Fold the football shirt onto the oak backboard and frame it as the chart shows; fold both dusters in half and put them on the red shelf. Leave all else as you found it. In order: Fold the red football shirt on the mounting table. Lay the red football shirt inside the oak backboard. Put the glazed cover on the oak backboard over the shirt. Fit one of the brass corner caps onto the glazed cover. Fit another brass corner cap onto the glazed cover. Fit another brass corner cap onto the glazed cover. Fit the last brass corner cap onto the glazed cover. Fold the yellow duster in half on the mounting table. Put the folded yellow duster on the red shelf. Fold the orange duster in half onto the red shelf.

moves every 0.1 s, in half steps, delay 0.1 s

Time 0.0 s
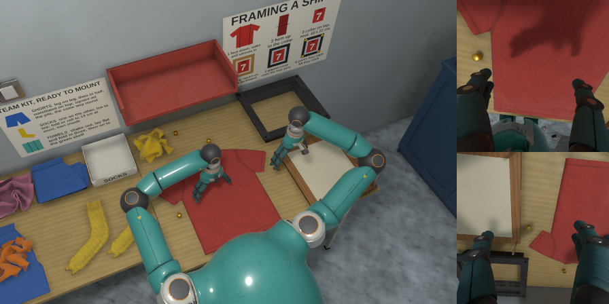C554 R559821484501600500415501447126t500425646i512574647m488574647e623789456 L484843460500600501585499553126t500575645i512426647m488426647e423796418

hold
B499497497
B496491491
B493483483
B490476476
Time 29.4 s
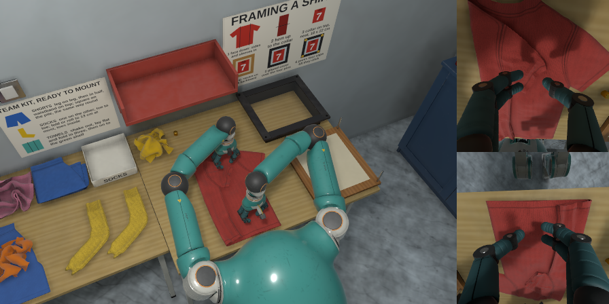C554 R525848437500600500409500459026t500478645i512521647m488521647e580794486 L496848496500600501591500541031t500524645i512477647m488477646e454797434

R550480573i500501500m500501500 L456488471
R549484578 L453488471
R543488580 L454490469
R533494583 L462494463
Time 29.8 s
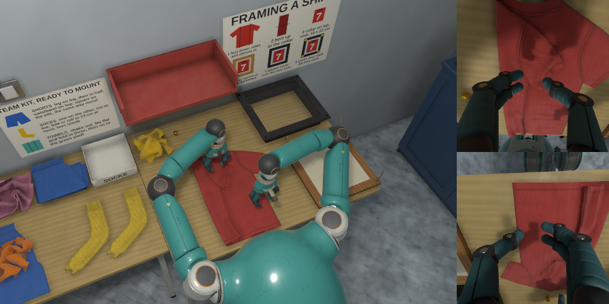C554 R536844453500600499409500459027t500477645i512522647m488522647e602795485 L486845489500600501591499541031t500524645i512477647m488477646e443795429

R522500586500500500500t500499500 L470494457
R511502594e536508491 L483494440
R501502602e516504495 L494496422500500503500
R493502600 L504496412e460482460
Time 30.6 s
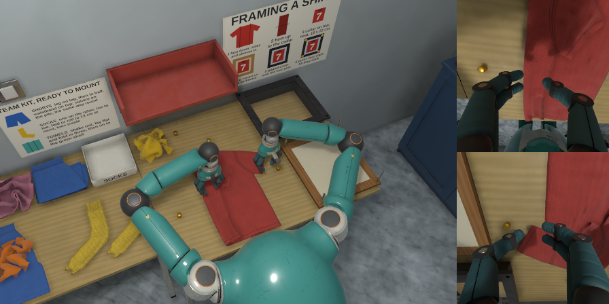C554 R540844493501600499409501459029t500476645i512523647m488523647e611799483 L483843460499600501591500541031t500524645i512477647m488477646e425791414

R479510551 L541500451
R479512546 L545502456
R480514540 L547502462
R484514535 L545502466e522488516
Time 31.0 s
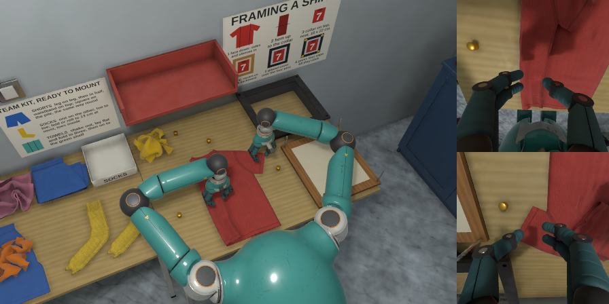C554 R536846505501600499409500459029t500476645i512523647m488523647e605802485 L491844449500600501591500541031t500524645i512477647m488477646e426790414

R486514531e482500503 L544502472e525484516
R485514526 L544502475500500500500
R485512524 L542502476
R486514521 L542502479
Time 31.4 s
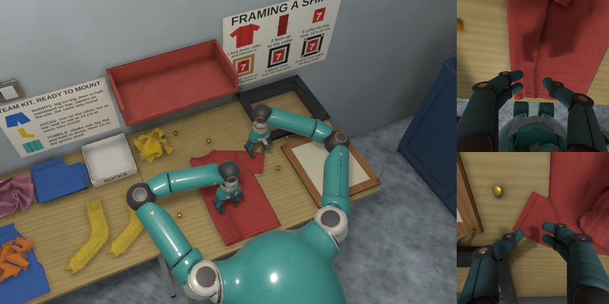C554 R533849512501600499409500459029t500476645i512523647m488523647e600802487 L501844442500600501591500541031t500524645i512477647m488477646e431787418

R489512518 L540502483
R493508510 L524502489
hold
hold
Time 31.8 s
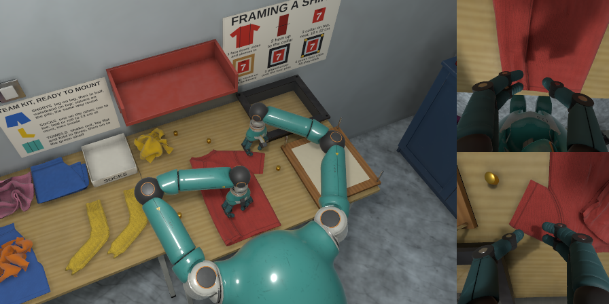C554 R530852516501600499409500459029t500476645i512523647m488523647e597804487 L509845438500600501591500541031t500524645i512477647m488477646e437786422

hold
R501500502 L516500501
R504500502 L534502502t500499500
L547504502m500501500
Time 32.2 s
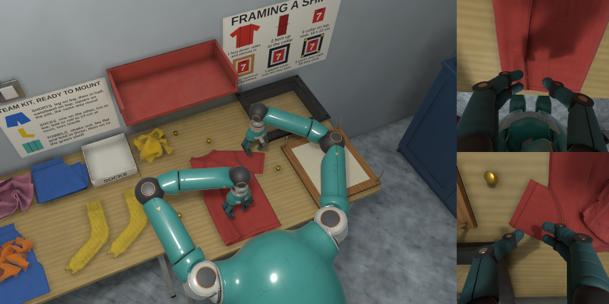C554 R530852516501600500409500459029t500476645i512523647m488523647e597804487 L510845438500600501591500541031t500524645i512477647m488477646e438786422

R504502502501500502500 L551504501m500501500
R504506502 L557506502i500501500
R504508502 L564510502
R504510502500498500500 L566516501
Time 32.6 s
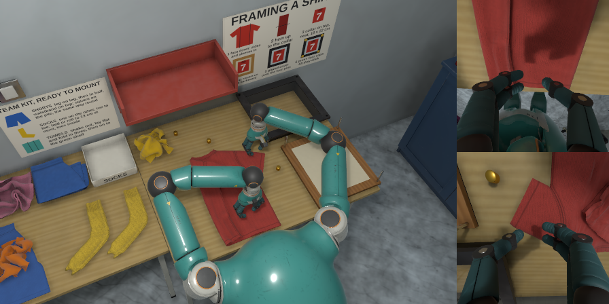C554 R531853516500600500409500459029t500476645i512523647m488523647e598804487 L521846439500600500591500541029t500523645i512477647m488478646e448786428

R504512502 L564522499499500498500
R504516502 L559524498t500496499i500503499m500503499
R504518502 L552526499t500499500i500499500m500499500e552508516
R504518502 L544532499t500497500i500502500m500502500e542510513
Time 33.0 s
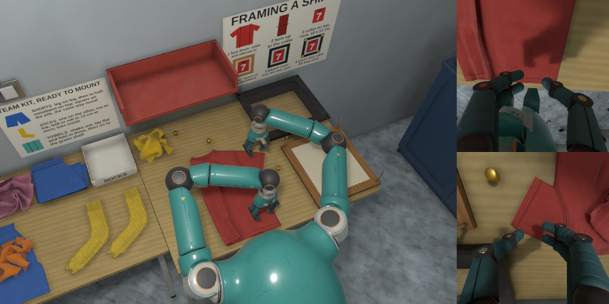C554 R532855517500600500409500458029t500476645i512523647m488523647e599806487 L535850439500600500591500541028t500523645i512478646m488478646e461787434

R504520502501500502500 L536536498t500501501i500500501m500500501e536512511
R501524502 L526540498t500498500i500502500m500502500e526522511
R501526502 L519540498t500501500i500501500m500501500e522522509
R501522502 L514538499
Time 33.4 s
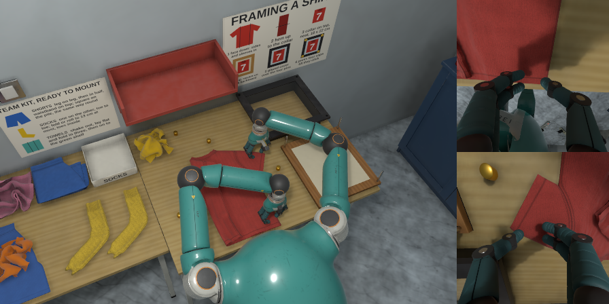C554 R533860517500600501409500458029t500476645i512523647m488523647e600808487 L543858438500600500591500541025t500521646i512479647m488479647e470791436

R503518500 L512532499
R503510500 L506520498
R500504500
hold
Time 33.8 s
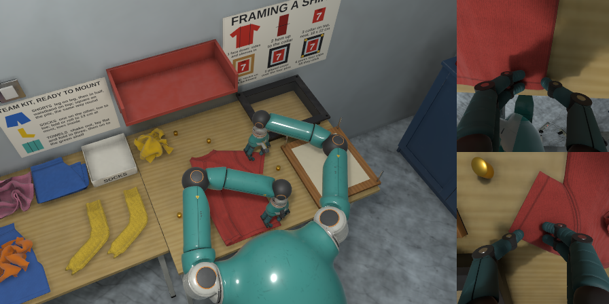C554 R533864517500600501409500458029t500476645i512523647m488523647e601809487 L546865438500600500591500541025t500522645i512480647m488480646e473794438

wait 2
R500500500
R500502500 L500502500
R500506500 L500504500
R500508500 L500506500
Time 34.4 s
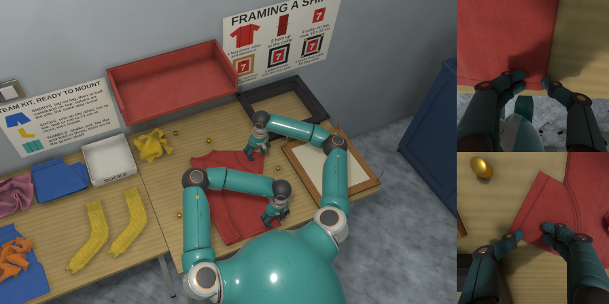C554 R533864517500600501409500458029t500476645i512523647m488523647e601810487 L546865438500600500591500541025t500522645i512480647m488480646e472794438

R500508500 L500506500
R500506500 L500506500
R500506500 L500506500i500499500m500499500
R500508500
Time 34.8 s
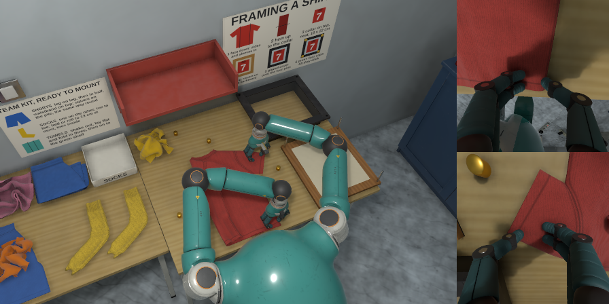C554 R533866517500600501409500458029t500476645i512523647m488523647e601810487 L546865438500600500591500541025t500522645i512480646m488480646e472795438

R500508500 Lm500499501
R500508500 Li500499501
Rt500499500 Lm500499501
Ri500501500
hold
Li500499501
Rt500500501
Lm500498501
hold
Lm500499501
R499508498t500504499i500497500m500497500 L497506500t500496499i500503500m500503500
R496508498t500509497i500493498m500493498 L496506498t500491497i500506498m500506498
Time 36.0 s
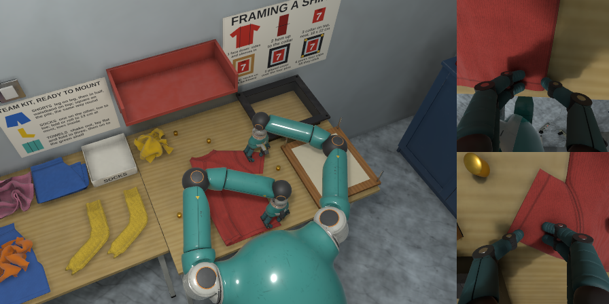C554 R533866517500600501409500458029t500476645i512523646m488523646e601811487 L546865438500600500591500541025t500522645i512480646m488480646e473795438

R493508498t500515495i500489497m500488497 L495506496t500485495i500511497m500511497
R496508498t500519492i500485495m500485495 L496504498t500483493i500514495m500513495
R496506498t500516494i500487496m500487496 L496504501t500487494m500511496
R496504498i500491498m500491498 L496504498t500492497i500508498m500508498
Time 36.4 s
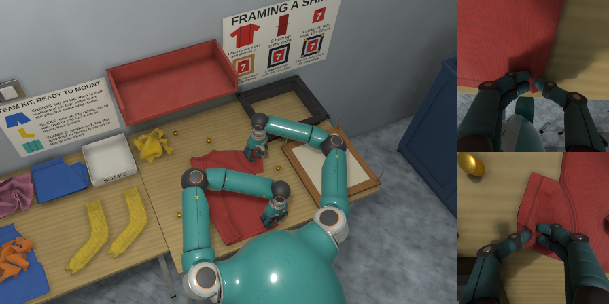C554 R532867517500600501409500458005t500490641i512512643m488512644e600811487 L545866437500600500591500541002t500508641i512489644m488489643e472795438

R496502498t500504500 L496502498t500496500i500504500m500504500
R496504498t500503500i500496500m500496500 L496504498m500504499
R495506496t500503500 L496506498t500495499i500505499m500505499
R495506496t500504499i500496499m500496499 L494506499t500494498
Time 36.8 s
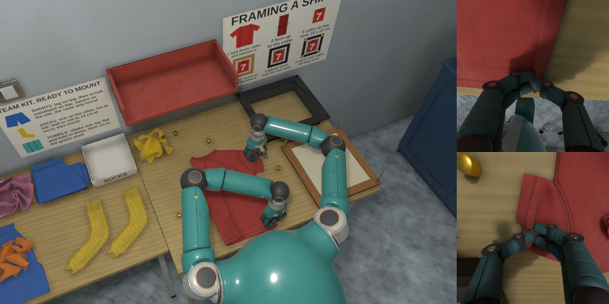C554 R531867516500600501409500458000t500495640i512508643m488507643e599811487 L544866437500600500591500541000t500506641i512493643m488492643e471795438

R495508496t500505499i500496499m500496499 L493506498
R496508498t500507497i500494498m500494498 Lt500492497i500506498m500507498
R495506496t500511495i500491497m500491497 L493506498t500491496i500507498
R495508496t500513494i500489496m500489496 Lt500488494i500509496m500510496
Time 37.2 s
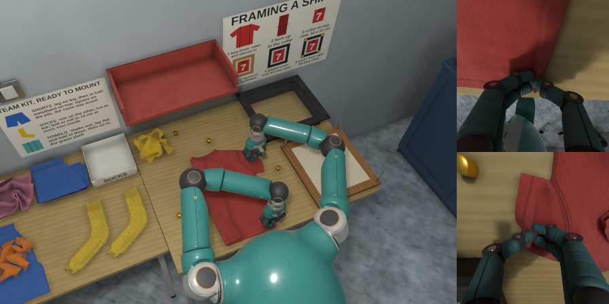C554 R530867516499600501409500458000t500494641i512507643m488507644e599811488 L544866437500600500591500541000t500506642i512494644m488493644e470795438

R495508496t500515493i500488495m500488495 Lt500484492i500512495m500512495
R496506498t500516492i500488495m500488495 L496506498t500483491i500512494m500513494
Ri500487494m500487494 Li500513494
hold
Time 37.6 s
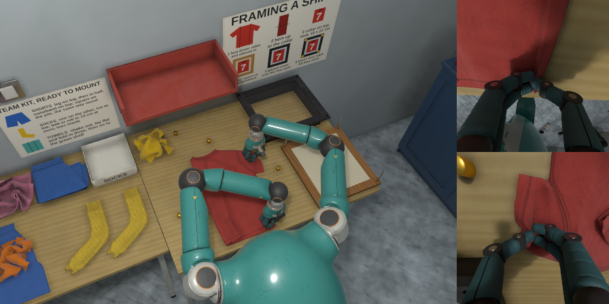C554 R529867515499600501409500458000t500495642i512506644m488507644e598811488 L543866437500600500591500541000t500506642i512495644m488494644e469795437

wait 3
R497498500499500498500 L496502498500500500500
R496486498499500496500 L494498499500500497500
R495476496501500494500t500516491m500486494 L496494501
R493470498501500494500 L497490500502500496500m500514494
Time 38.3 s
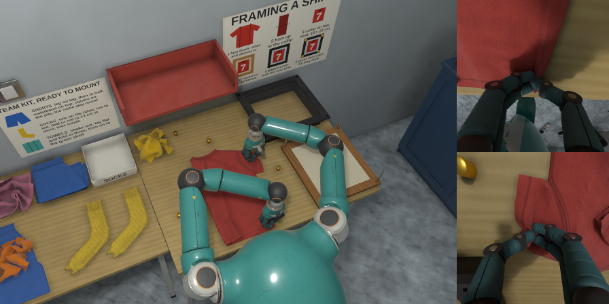C554 R529866515501600501409501458000t500495642i512507644m488507644e597811488 L542866437501600500591499541000t500505642i512495644m488494644e468795437

R492466496501500494500 L498488497502500496500
R488462494501500494500i500486494m500486493 L496488498502500493500t500483491
R481460492504500495500 L493488498502500493500
R473458488504500495500 L492488496502500493500t500483490
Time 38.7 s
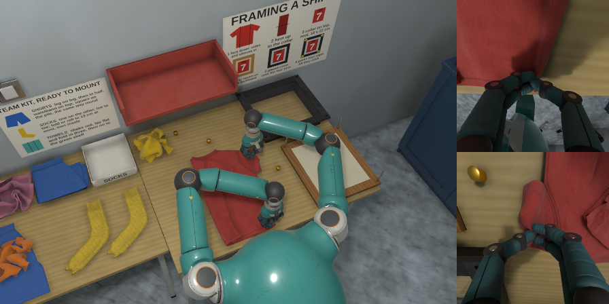C554 R527858514505600501409505459000t500495642i512507644m488507645e593807488 L542863436505600502591495541000t500505642i512495644m488494644e465794437

R468460484502500493500t500517491 L489488496502500493500t500483490i500514493m500515493
R461464482502500493500 L489490496502500493500
R460470480504500495500e452476496 L489492496504500492500
R460478480504500495500i500485493m500485493e455470494 L491494494504500492500
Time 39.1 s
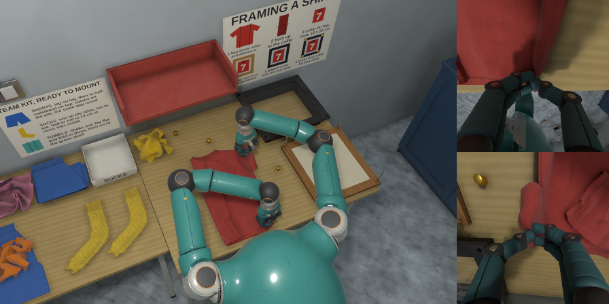C554 R520850511509600503409510459000t500495642i512507645m488507645e584803488 L540861435510599504591489541000t500505642i512494644m488494645e460793435

R461484482502500493500e456472491 L489496496502500493500
R464488482t500517490e456478491 L489498496502500493500
R468490484502500496500e466484491 L490498497504500495500
R472494486502500496500e466484491 L492498496502500496500
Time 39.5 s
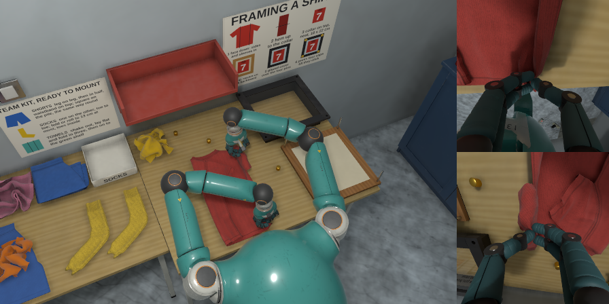C554 R512845507513599505410514459000t500495642i512507645m488507645e575797486 L538860434516599507590483540000t500505642i512494644m488494645e455793433

R473496488502500496500e467482490 L493496498502500496500
R477498490e476484491 L495500496
R487500492 L496502498500500497500
hold
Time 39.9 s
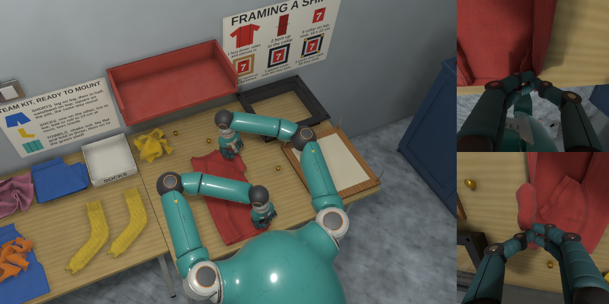C554 R506845505516598506410517459000t500495642i512507645m488507645e568794484 L536860434518598508589480540000t500505642i512494644m488494645e452794432

hold
hold
hold
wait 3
R490502497500500497500 L499500498502500499500
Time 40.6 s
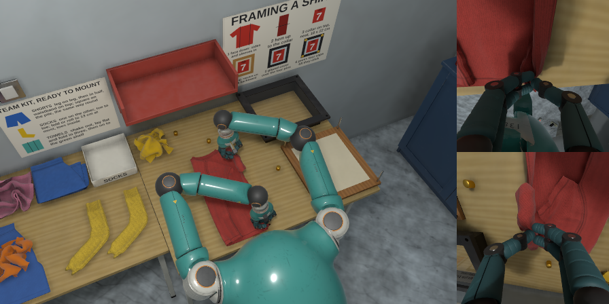C554 R505844504516599506410517459000t500495642i512507645m488507645e568794484 L536860434519598508589479540000t500505642i512494644m488494645e451794432

R480502490504500495500 L496500498502498496500
R472504486505500494500 L492500496502498493500
R469506486505500494500 L494500495504500492500
R465510484504500492500 L494500495504500492500
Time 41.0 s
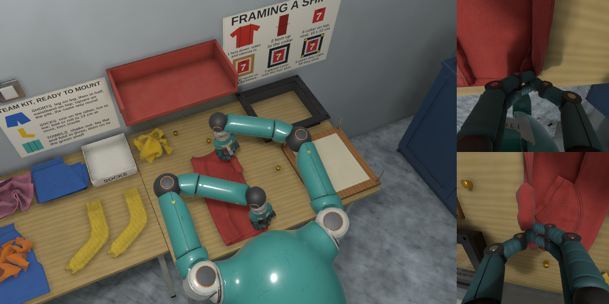C554 R502845503519598508411521460000t500495642i512507645m488507645e563794482 L535859433522597509588476541000t500505642i512494644m488494645e449795431

R464514482506500491500 L491502494504500492500
R463524481507500490500 L489504496506500491500
R463534481506500488500 L489506496506500491500
R468540484504500489500 L489508496504500492500
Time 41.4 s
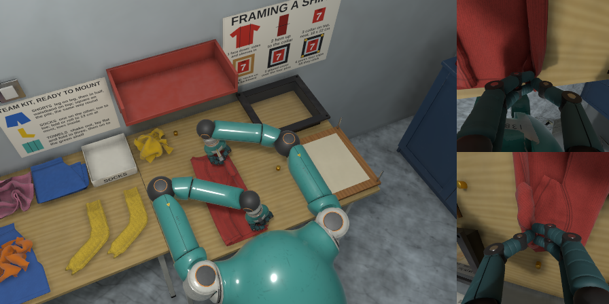C554 R494848499526596512413528461000t500495642i512507645m488507645e551795478 L533860432528595513587469539000t500505642i512494644m488494645e443797429

R473540488504500492500 L492508496502500493500
R481536492504500492500 L495506496502500493500
R487532492504500495500 L495506496501500494500
R491528494502500496500 L493506498502500496500
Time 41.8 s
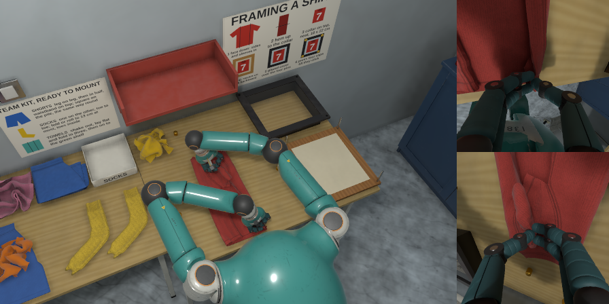C554 R488856497533593515415536462000t500495642i512507645m488507645e541801474 L532861431533593515585463539000t500505642i512494644m488494645e438800427

R493524498502500496500 L496506498
R497514500
hold
hold
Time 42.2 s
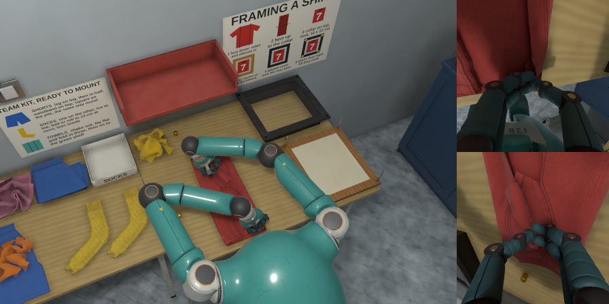C554 R487861496536592516416539462000t500495642i512507645m488507645e538804472 L531862431535592516584462538000t500505642i512495644m488494645e436801426

hold
R499500498 Li500514494
R499500498498500501500t500511494i500490495m500490495 Lt500489494i500509496m500509495
R497500500498498504500t500499500i500501500m500501500 L498500501498500501500t500501500i500499500m500500499
R497500500t500490503i500507502m500507502 L497500500498500504500t500509503i500492502m500493502
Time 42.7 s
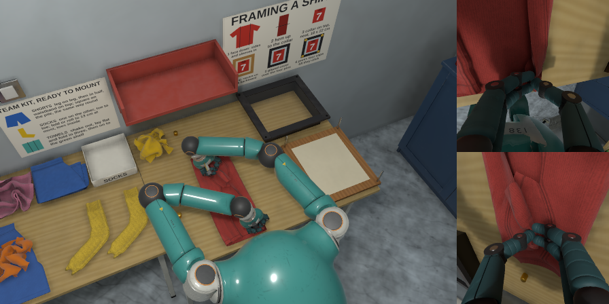C554 R487861496535592516416539462000t500495642i512507645m488507645e539804472 L531862431535592516584462538000t500505642i512495644m488494645e437801426

R499498498498500504500t500483503i500515502m500514502 L497502500498500504500t500515503i500486502m500487502
R499498498t500488503i500509502m500509502e504492502 L497502500498500504500t500511503i500490502m500491502e506490501
R500500500498500504500t500489501i500511500m500511500 Lt500510501i500491501m500491501
R497500500i500506500m500506500 L500500500498500501500t500505500
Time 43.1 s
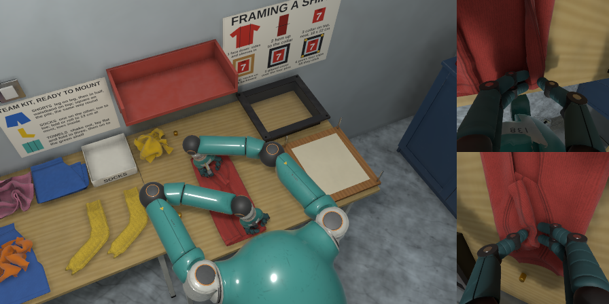C554 R486861495532593515415536461018t500481645i512517647m488517647e540803473 L530863431532593515585464539016t500517645i512484646m488484647e437800426

L500500500498500501500t500503500
hold
hold
hold
